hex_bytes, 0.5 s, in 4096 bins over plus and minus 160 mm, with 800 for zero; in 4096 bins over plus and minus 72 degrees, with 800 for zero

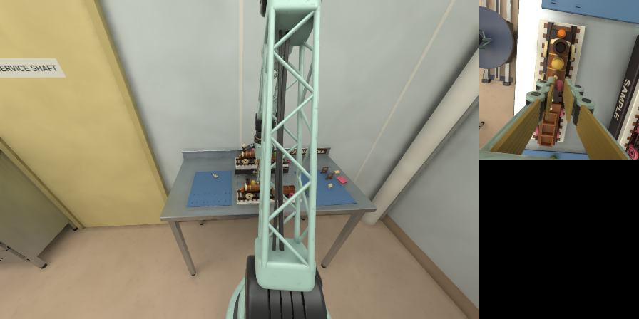R 121 619 729, 1 100 2, -6 -2 100, 18. Base. Camera 1691, 0 57 82, 100 0 0

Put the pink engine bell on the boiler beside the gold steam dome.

84D7A984C800800800EE6800800800
